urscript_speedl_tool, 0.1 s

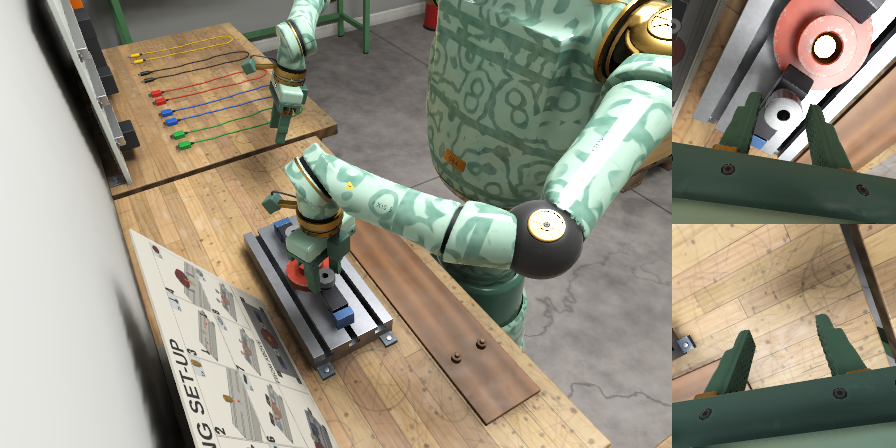R -152 560 905, -29 95 -8, -28 0 96, 59. L -38 592 499, 0 100 0, 64 0 77, 43. Base. Camera 688, -2 69 73, 100 3 0

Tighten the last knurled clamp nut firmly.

speedl(in_tool([0.000, 0.000, 0.000, 0.00, 0.00, 0.00]), a=5) # right
rq_move(119) # right
speedl(in_tool([-0.001, -0.003, 0.004, 0.00, 0.00, -1.18]), a=5) # left
rq_move(155) # left
set_base([0.000, 0.000, 0.00])
